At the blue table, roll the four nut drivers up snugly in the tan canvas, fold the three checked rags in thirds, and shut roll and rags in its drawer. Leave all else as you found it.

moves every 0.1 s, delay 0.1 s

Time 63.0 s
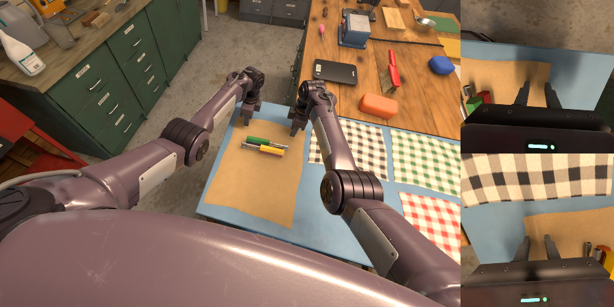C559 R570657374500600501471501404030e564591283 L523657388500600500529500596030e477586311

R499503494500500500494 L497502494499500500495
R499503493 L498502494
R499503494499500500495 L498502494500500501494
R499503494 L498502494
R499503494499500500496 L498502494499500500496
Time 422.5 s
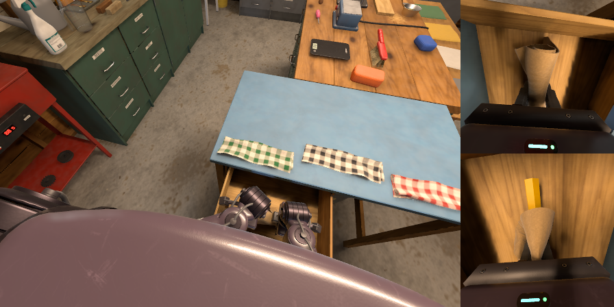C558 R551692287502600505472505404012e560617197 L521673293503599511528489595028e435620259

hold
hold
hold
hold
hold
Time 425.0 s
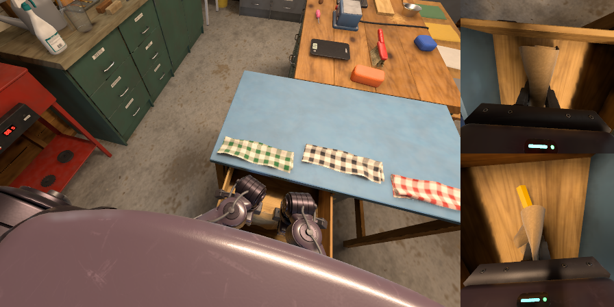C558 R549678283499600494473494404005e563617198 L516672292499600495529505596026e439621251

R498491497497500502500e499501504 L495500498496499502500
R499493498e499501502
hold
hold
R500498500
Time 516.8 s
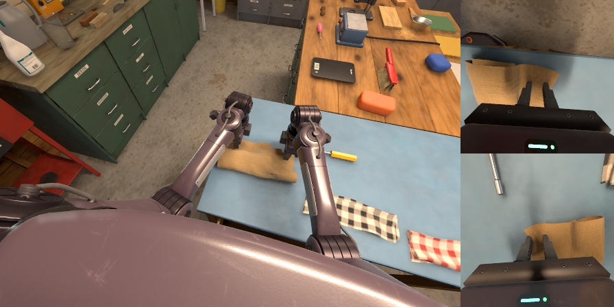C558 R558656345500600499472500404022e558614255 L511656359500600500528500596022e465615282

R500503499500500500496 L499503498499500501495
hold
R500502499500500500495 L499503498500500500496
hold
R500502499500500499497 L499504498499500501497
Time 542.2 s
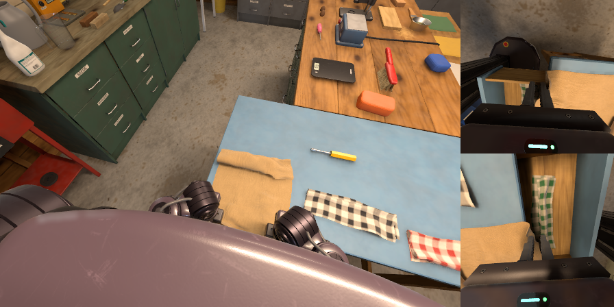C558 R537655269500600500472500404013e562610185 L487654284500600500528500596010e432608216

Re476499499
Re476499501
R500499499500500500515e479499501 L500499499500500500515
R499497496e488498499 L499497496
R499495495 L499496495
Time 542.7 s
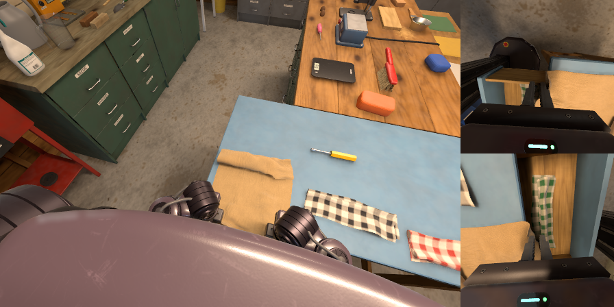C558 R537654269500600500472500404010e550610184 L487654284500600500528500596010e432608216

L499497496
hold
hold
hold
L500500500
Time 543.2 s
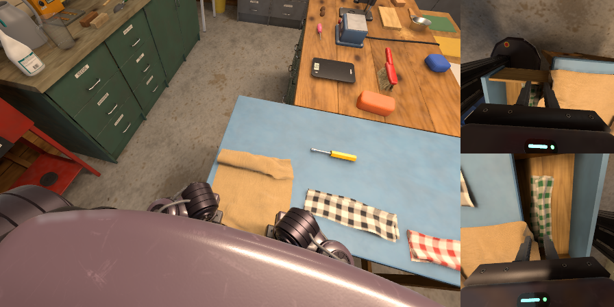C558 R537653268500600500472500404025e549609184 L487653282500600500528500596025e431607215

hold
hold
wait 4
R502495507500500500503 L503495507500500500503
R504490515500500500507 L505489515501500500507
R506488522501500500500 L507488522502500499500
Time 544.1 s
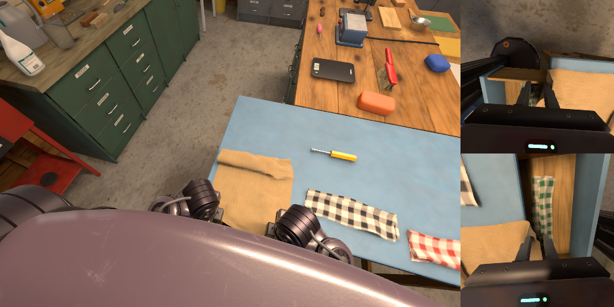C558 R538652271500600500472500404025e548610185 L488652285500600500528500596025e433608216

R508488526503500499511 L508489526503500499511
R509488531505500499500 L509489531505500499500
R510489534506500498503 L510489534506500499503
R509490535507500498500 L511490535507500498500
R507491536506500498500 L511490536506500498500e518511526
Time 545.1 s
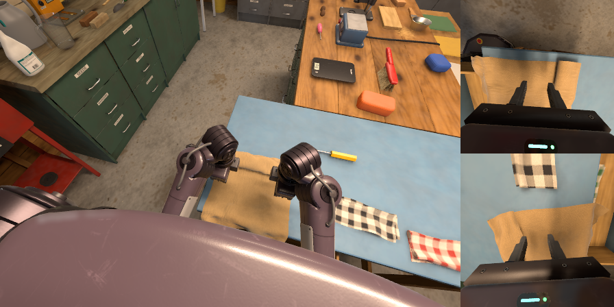C558 R543642309503599511472511404042e544620219 L500642321503599511528489595042e457620242

R493496540499500501500e512498542 L516496534499500501500e512500541
R494497539499500501500e514496542 L515496533499500500500e508498541
R495496536499500500503e513493539 L514496531498500500503e507496538
R497497522499500500500e507494525 L509497518
hold
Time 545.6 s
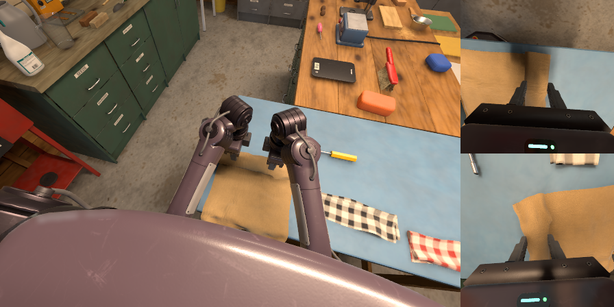C559 R540641329502600507472507404042e551619242 L508640338502600507528493596042e465619263

R499499498 L500499497
L499499497
hold
hold
hold
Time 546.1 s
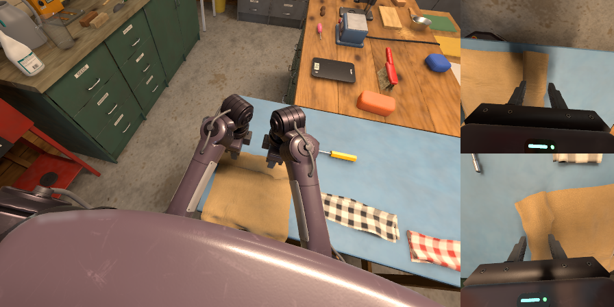C558 R540640331502600506472507404045e552618245 L509640340502600507528493596045e465619265

hold
hold
hold
L500499499
R504502497 L500501499499500500497
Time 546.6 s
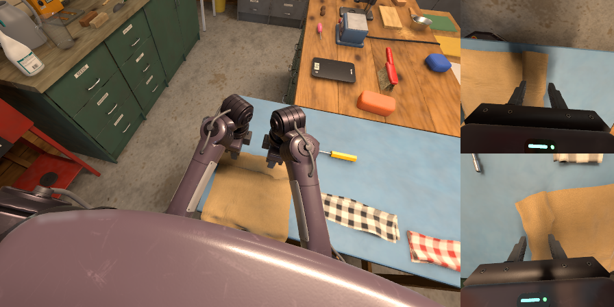C559 R540640331502600507472507404045e552618244 L509640340502600507528493596045e465619264

R511506494499500501500 L500503499498499501500
R516508492497500501500 L500505498498499501500
R518508492497500501500 L499505498497500501500
R517509493497499501500 L499505498497500501500
R515511493 L500505498497500501495
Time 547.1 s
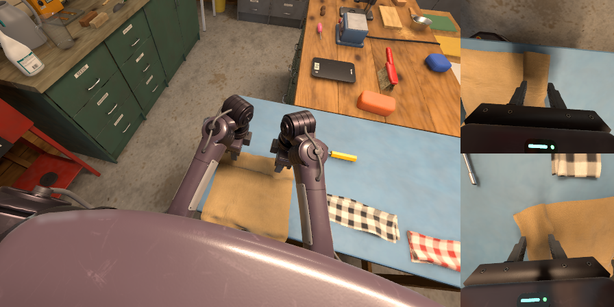C559 R547644328500600503472503404045e552619242 L509643340501600502527498596042e466619265

R511511494498500500500 L500506499e498500504
R507510496 L500505499e494501504
R502510498 L499505499
R500511499 L499505499
R500511499 L499505499
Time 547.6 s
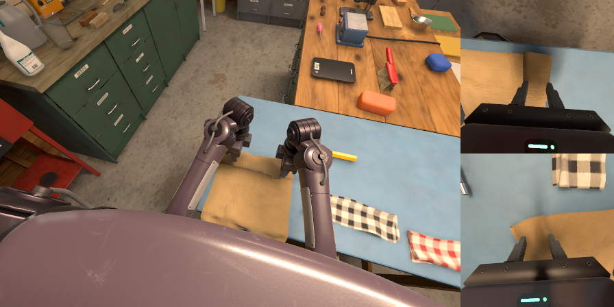C559 R551651326500600500473500404045e552619239 L509646339500600500527500596037e464619266

R500510499 L500505499
R500507499500500500497 L500504499
R500503499
hold
hold
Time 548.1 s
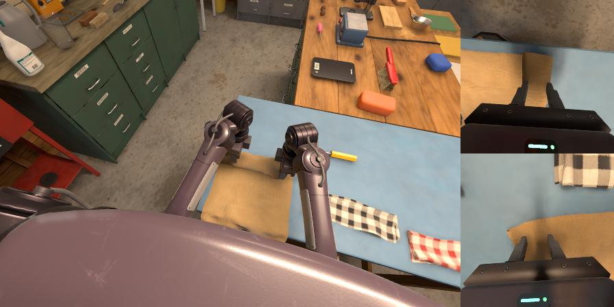C559 R551655326500600500473500404042e553620238 L509648339500600500527500596037e464619265

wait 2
R499500500 L500500499
R499501500
R500502499 L500501499
R500502499
R500502499 L499501499
R500502499
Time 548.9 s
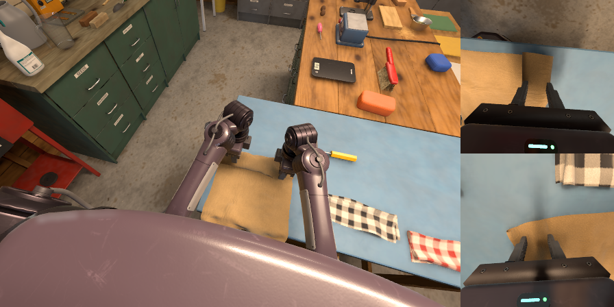C559 R551656327500600500473500404042e553620238 L509648339500600500527500596037e464619265

R500502499
R500503499 L500501499
R500503499500500500503
hold
R500502499500500500503
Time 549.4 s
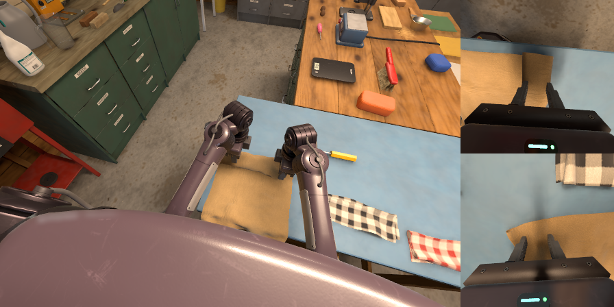C558 R551656327500600500473500404042e554620239 L509649340500600501527499596037e464619266

L500502499
R500502498500500500493 L500501499499500500495
hold
hold
R500503498500500500504
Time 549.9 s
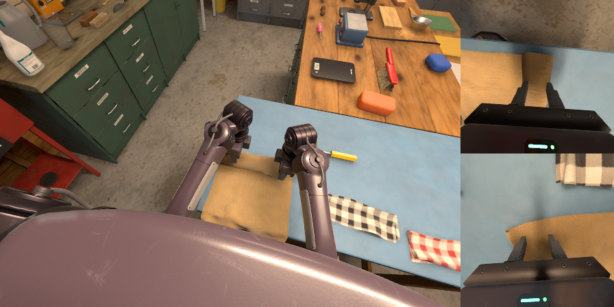C558 R551656327500600500473500404045e554620238 L509649340500600500527500596037e464619266

hold
R500502499 L500501499
R500502499500500500496 L500501499500500500496
L500501499
R500502499500500500495
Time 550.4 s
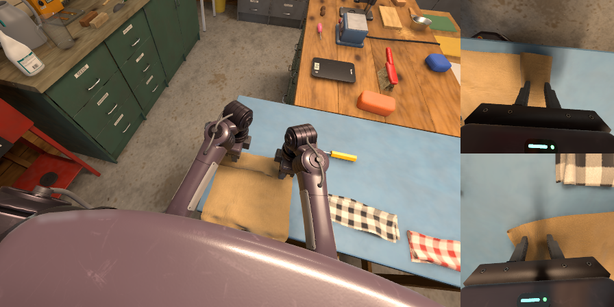C558 R551656327500600500473500404039e554620238 L509649340500600500527500596028e464619266

hold
hold
hold
R500502499500500500494 L500501499500500501496
hold
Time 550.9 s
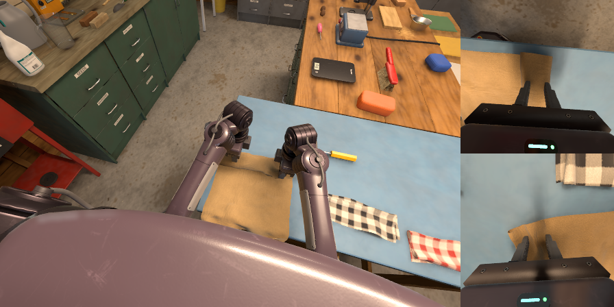C558 R551656327500600500473500404029e554620239 L509649340500600500527500596028e464619266

hold
hold
hold
L499502499
R500502498500500500495 L499502499500500500495
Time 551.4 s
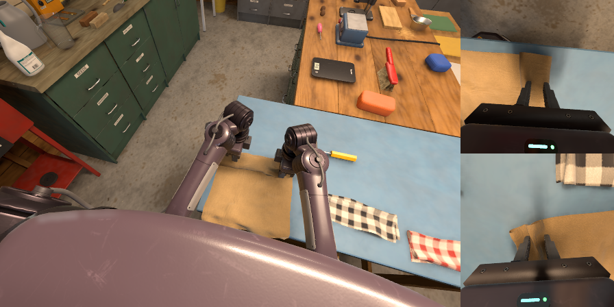C558 R551656327500600500473500404029e554620239 L509649340500600501527500596024e464619266

hold
L499501498
R500502499
hold
L500502499
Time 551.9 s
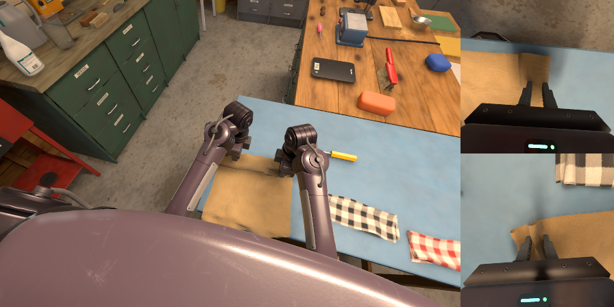C558 R551656327500600500473500404024e554620238 L509649340500600501527499596020e463619266

R500502499500500500495 L500502499499500500496
hold
hold
hold
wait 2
R500502499500500500495 L499501498500500501496
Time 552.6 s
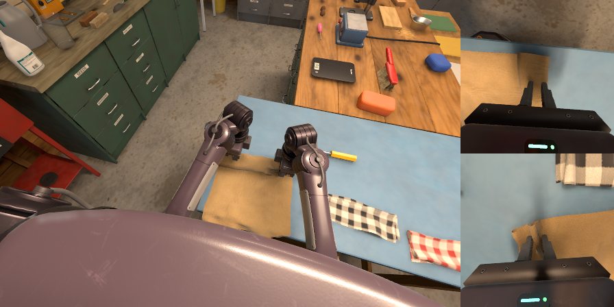C558 R551656327500600500473500404019e554620239 L509649340500600500527499596016e464619266

hold
hold
L500502499
hold
hold
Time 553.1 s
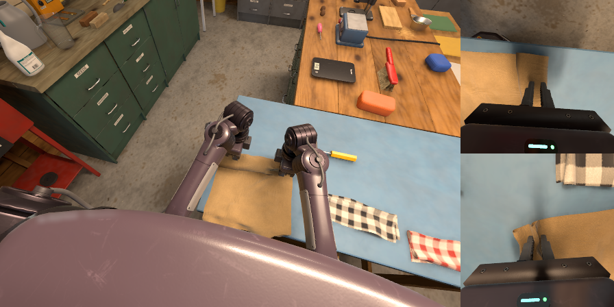C558 R551656327500600500473500404015e554620238 L509649340500600501527499596012e463619266

R500502498500500500495 L499502499499500500497
L499502499499500500505
hold
hold
L499502498500500500510
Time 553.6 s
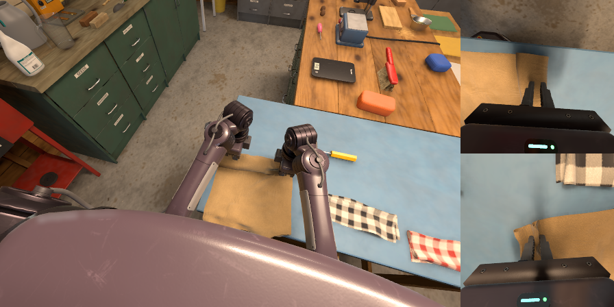C558 R551656327500600501473501404011e554620238 L509649340500600500527499596008e464619266

hold
R500503499500500500496 L499502498499500501497
R500502499500500500504
hold
L500502499500501500492
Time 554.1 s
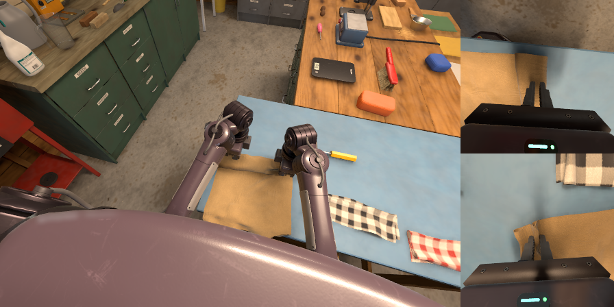C558 R551656327500600501473501404011e554620238 L509649340500600500527500596016e464619266

R500503499500500500505
hold
R500502498
L500502499500500500497
hold
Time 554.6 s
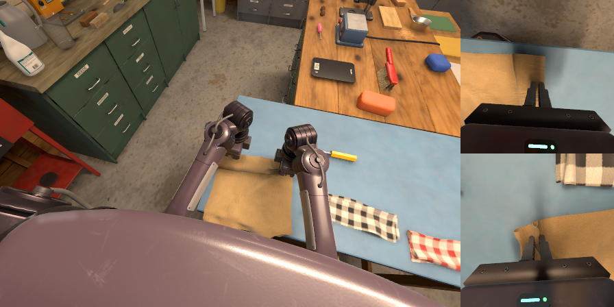C558 R551656327500600501473501404009e554620238 L509649340500600500528499596005e464619266

R500503499
L500502499500500500510
L499502499499500501507
hold
R500502499 L500501498
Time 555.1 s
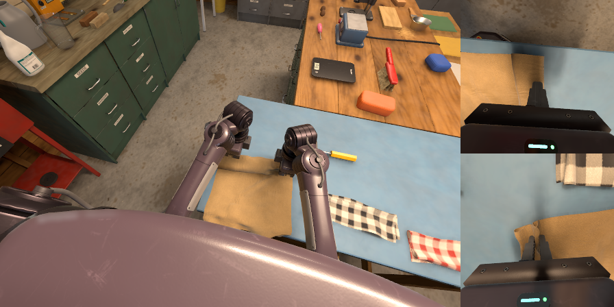C558 R551656327500600501473501404009e554620238 L509649340500600500528499596000e464619266

L500502499
hold
L500502499500500500500
R500503499
R500503499500500500490 L500501499500500500495
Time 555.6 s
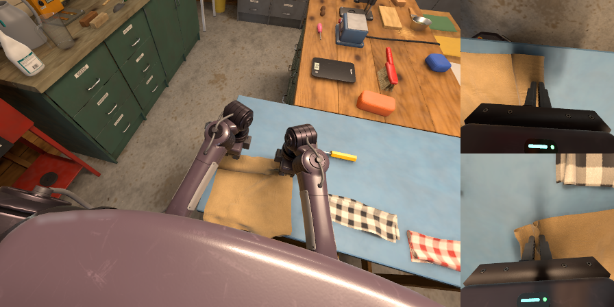C558 R551656327500600501473501404009e554620238 L509649340500600500528500596004e464619266

hold
R500502499 L500502499
hold
hold
R500503498
hold
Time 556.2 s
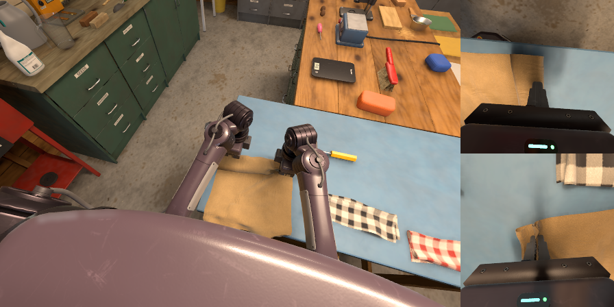C558 R551656327500600501473501404004e554620238 L509649340500600500527500596000e464619266

hold
R500502498
hold
hold
R500503498 L500501498
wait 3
R499499499 L499499499
R499495499 L499497499501500500500
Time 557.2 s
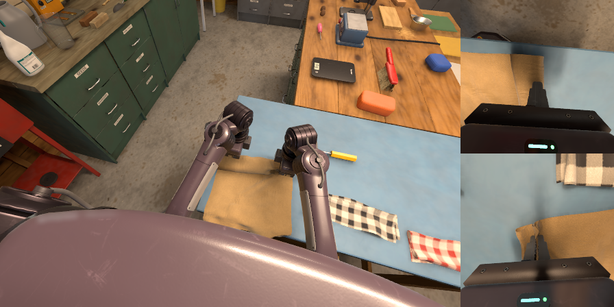C558 R551656327500600501473501404004e554620238 L509649340500600500527500596000e464619266

R499491500500501500500 L500495499
R499489500 L500494498
R499489500501500500500 L499494498501500500500
R500490500 L499495499501500500510
R500489501501500500500 L499494499501500500500
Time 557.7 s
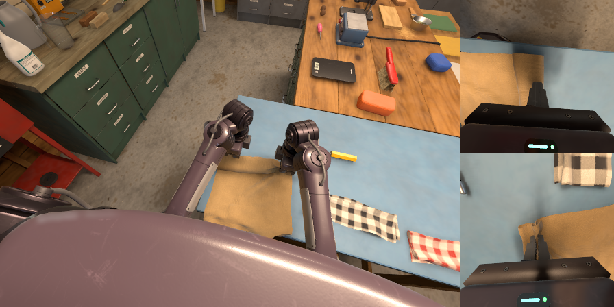C559 R551651327500600501472501404004e553620239 L508646339500600502527498596000e463619265

R499489503 L499493498501500499525
R499489503 L498493497
R499489503501500499500 L498492497501500500540
R499489504 L498491498
R500489504501500500500 L497492498501500500527
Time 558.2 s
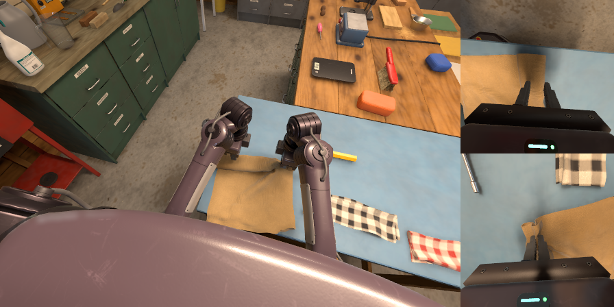C559 R551646329501600503472503404004e553619241 L508643338501600504527496596035e463620264

R500488504 L498492498
R499489503501500500500 L498493497501500500500
R499493502 L499495498
R500497500501500500500
R500499499
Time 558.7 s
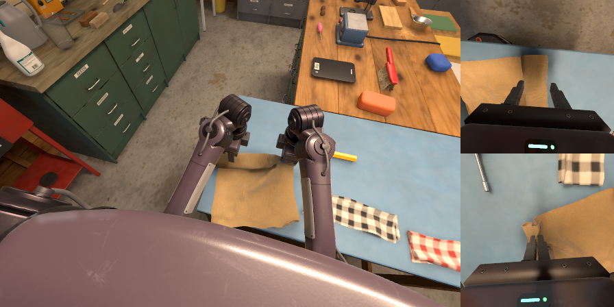C559 R551641331501600504472504404004e552618245 L507639338501600505527495596055e463620264

hold
hold
hold
R500505498
R501510498499500500500
R501511498
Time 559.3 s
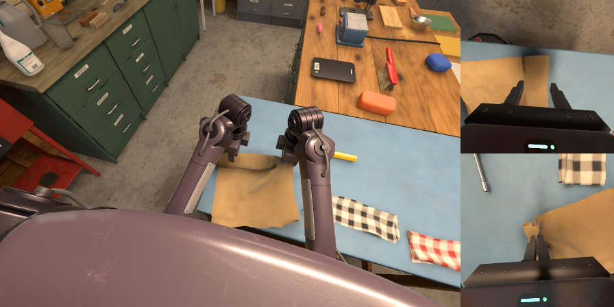C559 R551643331501600504472504404004e552618244 L507639338501600505527495596055e463620264

R501510498
R500511498
R500511498499500501500
R501511498
R501510499499500500500
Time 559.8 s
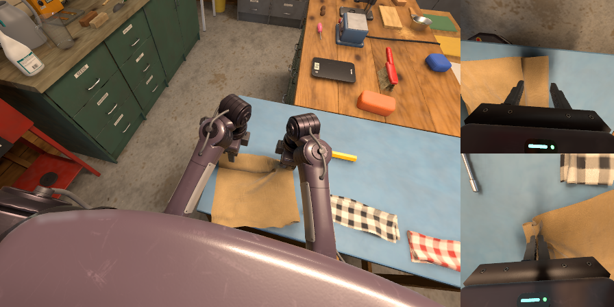C559 R551649330500600502472502404004e553619242 L507639338501600505527495596055e463620264

R500508499499500500500
R500505499499500500511
R500503498499500500500
hold
hold
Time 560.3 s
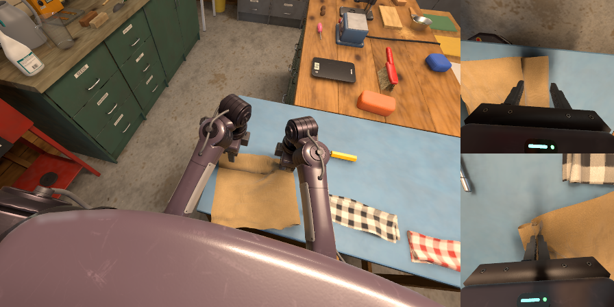C559 R551653330500600500472500404004e553619242 L507639338501600505527495596055e463620264

R499499499
hold
R500499499500500500513
hold
hold
